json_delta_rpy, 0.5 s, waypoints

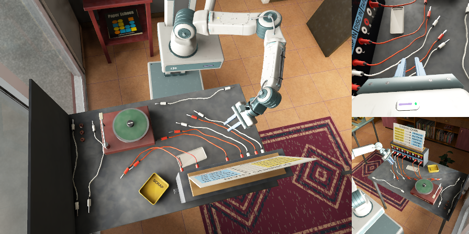R 576 134 81, 18 -54 -82, -95 -31 0, 23. Camera 882 -194 1020, -37 9 -93, 12 99 5

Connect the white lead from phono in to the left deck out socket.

{"arm": {"position": {"x": -55.6, "y": -61.6, "z": -8.5}, "rotation": {"roll": -0.6, "pitch": -0.1, "yaw": -34.3}}}
